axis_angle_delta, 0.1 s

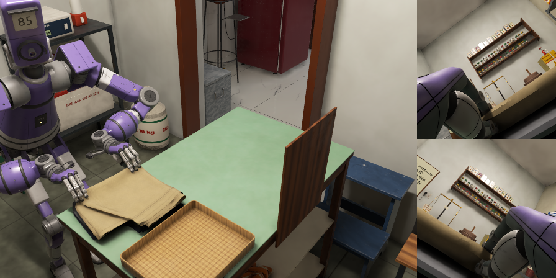R 515 -107 863, 82 0 -57, 57 0 82, 4, tips 15 31 125, 21 51 126, 2 50 127, -13 48 122. L 516 102 863, 82 0 -57, -57 1 -82, 3, tips 16 -32 124, 22 -51 126, 5 -50 127, -13 -48 122. Base. Camera 1563 -568 1766, -58 61 -54, 73 69 -2

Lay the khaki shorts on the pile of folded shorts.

right position: -0.7 -0.1 -0.4; rotation: -0.11 -0.99 0.03 0.7; gripper: 0.0; thumb: 0.4 3.7 -1.7; index: -0.2 -2.3 -1.2; middle: 0.3 -1.4 -0.8; ring: 0.0 -0.1 0.0
left position: -0.7 -0.1 -0.4; rotation: -0.36 -0.92 0.18 0.1; gripper: 0.0; thumb: 0.4 -3.7 -1.7; index: -0.4 2.3 -1.1; middle: 0.0 1.4 -0.8; ring: 0.0 0.1 -0.1
